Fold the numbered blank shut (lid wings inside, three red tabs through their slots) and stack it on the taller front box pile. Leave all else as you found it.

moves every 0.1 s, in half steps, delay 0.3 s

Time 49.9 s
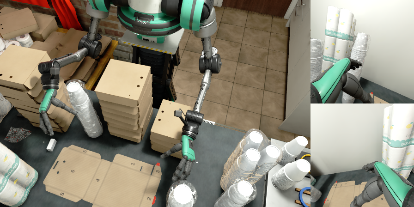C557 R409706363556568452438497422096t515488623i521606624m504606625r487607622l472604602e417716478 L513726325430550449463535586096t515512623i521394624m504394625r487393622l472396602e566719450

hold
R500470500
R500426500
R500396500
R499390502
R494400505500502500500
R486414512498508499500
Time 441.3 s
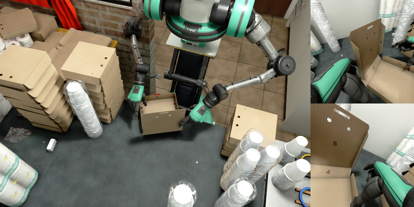C557 R480773418511593464462471412072t515488623i515606623m506544574r490540566l479539560e464742539 L537766404457587524549500587072t515512623i515394623m507457574r490460566l479461559e650719445

R543528499522480484500
R536532499521480485500
R527536500516486489500
R520538500509492494500
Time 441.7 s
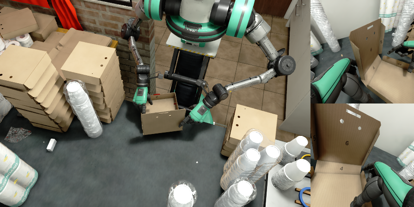C557 R491777419526595481472488405072t515488623i515606623m506544574r490540566l479539560e461742533 L537766404457587524549500587072t515512623i515394623m507457574r490460566l479461559e650719445

R514540501504496498500
R507540500
R502540501
R500536500
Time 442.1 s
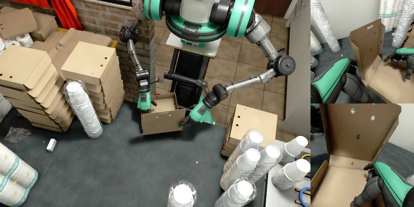C557 R497785419533594493481500402072t515488623i515606623m506544574r490540566l479539560e461742529 L537766404457587524549500587072t515512623i515394623m507457574r490460566l479461559e650719445

R500524500
hold
hold
hold
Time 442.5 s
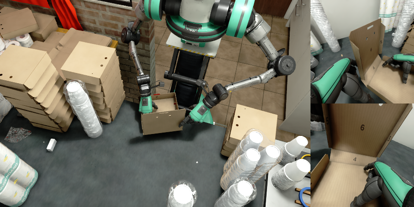C557 R497793419533594493481500402072t515488623i515606623m506544574r490540566l479539560e463743529 L537766404457587524549500587072t515512623i515394623m507457574r490460566l479461559e650719445

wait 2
R500504500
R500510500
R502512501
R500512500
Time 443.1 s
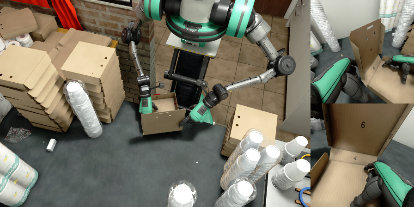C557 R497793419533594493481500402072t515488623i515606623m506544574r490540566l479539560e463743529 L537766404457587524549500587072t515512623i515394623m507457574r490460566l479461559e650719445

R499512502
R499514502
R500512503
hold
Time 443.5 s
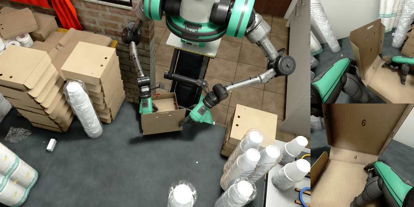C557 R497795419533594493481499402073t515487623i515606623m506544574r490540566l479539560e463744529 L537766404457587524549500587072t515512623i515394623m507457574r490460566l479461559e650719445

hold
Rt500502501
L501500498
L508498489
L521494475
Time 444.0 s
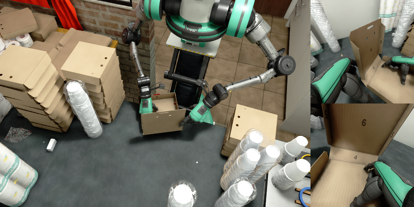C557 R497795419533594493481499402073t515487623i515606623m506544574r490540566l479539560e463744529 L537766404457587524549500587072t515512623i515394623m507457574r490460566l479461559e650719445

Rt499503501i500498500 L533488469
Ri500497501 L539482471
Ri500496501 L542476476
Ri500494502 L547472480
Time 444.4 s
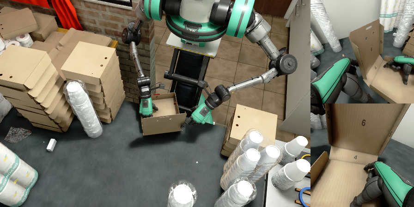C557 R497795419533594493481499402073t516487623i515606623m506544574r490540566l479539560e463744529 L542765400457587524549500587072t515512623i515394623m507457574r490460566l479461559e652716445

Ri500493502 L537478487
Rt499504501i500492502
Ri500491502
Ri501490503
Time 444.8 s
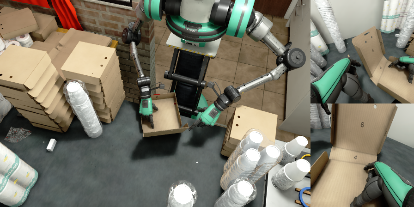C557 R497795419533594493481499402073t515486623i515605624m506544574r490540566l479539560e463744529 L551760396457587524549500587072t515512623i515394623m507457574r490460566l479461559e658707446

Rt499505502i500489503
Rt499506502i500488503
hold
Rt499506502
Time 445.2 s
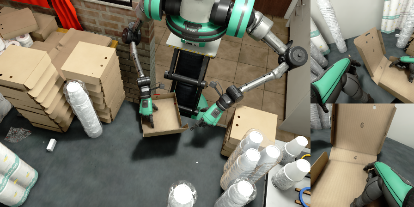C557 R497795419533594492481499402072t515486622i516602625m506544574r490540566l479539560e464744529 L551759396457587524549500587072t515512623i515394623m507457574r490460566l479461559e658707446

hold
hold
R499514504t499507502
hold
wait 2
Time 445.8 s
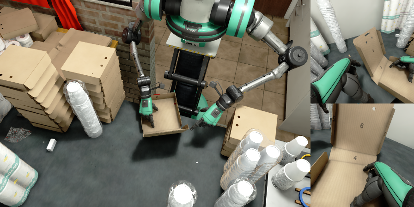C557 R497795419533594491481498402069t515487623i516599626m506544574r490540566l479539560e463744529 L551759396457587524549500587072t515512623i515394623m507457574r490460566l479461559e658707446

R500514503
Rt499507502
hold
hold
Ri499493501
hold
Ri498493501
R499512504
Rt499508502
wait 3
Rt499505501i499494501
Rt498504501
Rt498503501
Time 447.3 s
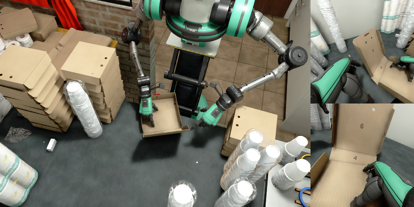C557 R498795419533594492481498402065t515490624i515597626m506544574r490540566l479539560e463744529 L551759396457587524549500587072t515512623i515394623m507457574r490460566l479461559e658707446

hold
Rt498502501
hold
Rt497501500
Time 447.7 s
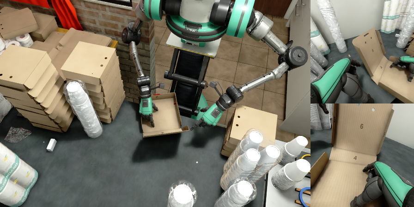C557 R497795419533594492481498402065t516490624i515597626m506544574r490540566l479539560e463744529 L551759396457587524549500587072t515512623i515394623m507457574r490460566l479461559e658707446

hold
Rt497500500
hold
Rt497500500i499496501
Rt498499500
hold
R499514502t498498499i500497500
R500514490506508499500i500498500
